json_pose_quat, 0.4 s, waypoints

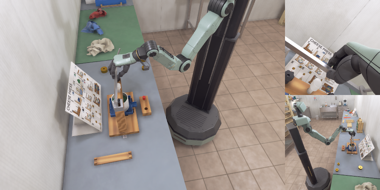R 714 -324 1171, 25 -34 -91, 59 -69 42, 6, tips 21 42 149, 32 67 151, 8 67 150, -13 52 67. Base. Camera 1307 311 1969, -53 -39 -75, -58 82 -3
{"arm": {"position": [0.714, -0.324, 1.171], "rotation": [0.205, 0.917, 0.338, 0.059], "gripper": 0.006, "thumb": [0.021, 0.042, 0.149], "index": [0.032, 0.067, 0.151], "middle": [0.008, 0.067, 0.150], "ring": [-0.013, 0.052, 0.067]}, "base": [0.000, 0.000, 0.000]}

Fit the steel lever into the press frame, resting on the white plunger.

{"arm": {"position": [0.712, -0.324, 1.175], "rotation": [0.202, 0.906, 0.366, 0.061], "gripper": 0.000, "thumb": [0.026, 0.071, 0.137], "index": [0.028, 0.051, 0.145], "middle": [0.007, 0.055, 0.143], "ring": [-0.013, 0.052, 0.068]}}
